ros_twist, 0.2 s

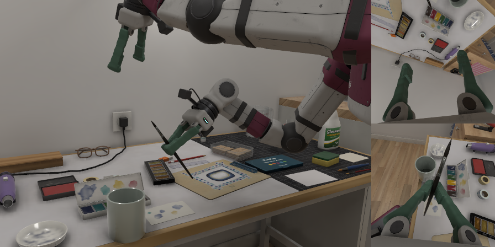R 504 -65 929, 53 58 -62, 65 -75 -14, 0. L 603 -48 1141, 33 -20 -92, 9 98 -18, 100. Camera 258 682 1169, 26 -94 -22, -96 -27 2

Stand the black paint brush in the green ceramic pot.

right_twist: {linear: {x: 0.129, y: 0.208, z: 0.075}, angular: {x: 0.29, y: -0.53, z: 0.48}}
right_gripper: {position: 0.000}
left_twist: {linear: {x: 0.000, y: 0.000, z: 0.000}, angular: {x: 0.00, y: 0.00, z: 0.00}}
left_gripper: {position: 0.100}
